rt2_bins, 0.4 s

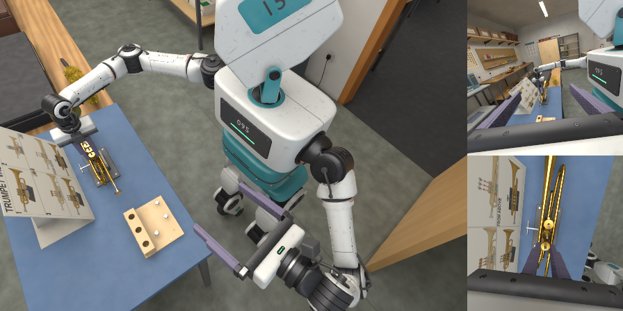R 506 -432 136, 0 0 -100, -99 11 0, 24. L 358 157 450, 10 -99 -13, -99 -9 -6, 128. Base. Camera 508 326 995, -40 -39 -83, -74 67 4

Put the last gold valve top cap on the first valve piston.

0 128 129 128 128 128 127 187 128 128 128 128 128 128 0 128 128 128
